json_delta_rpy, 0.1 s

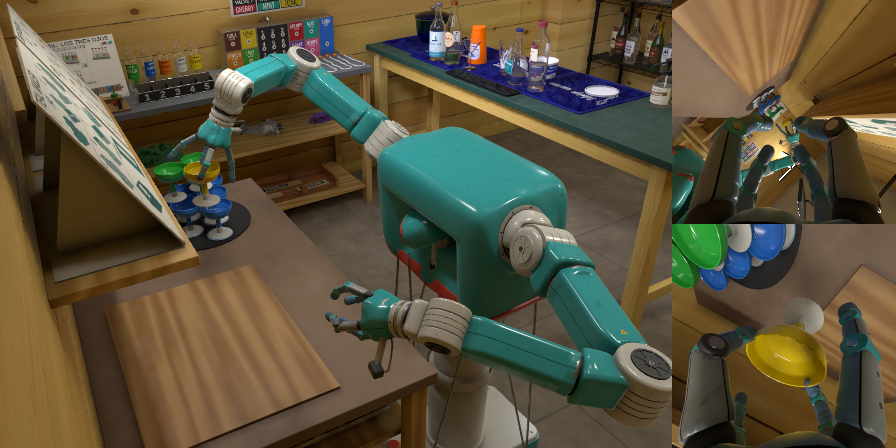R 516 -370 272, 45 -16 -88, 32 95 -1, 75, tips 0 -46 123, 77 0 122, 0 43 123, -75 0 121. L 440 214 211, 39 -88 -28, 91 41 -2, 36, tips 0 24 123, 25 0 123, 0 -25 123, -25 0 123. Base. Camera 802 993 871, -37 -79 -49, -89 45 -5

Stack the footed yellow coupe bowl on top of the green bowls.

{"right": {"position": {"x": -3.7, "y": -28.4, "z": 7.6}, "rotation": {"roll": 0.0, "pitch": 0.1, "yaw": -1.9}, "grip": 0.48}, "left": {"grip": 0.29}}
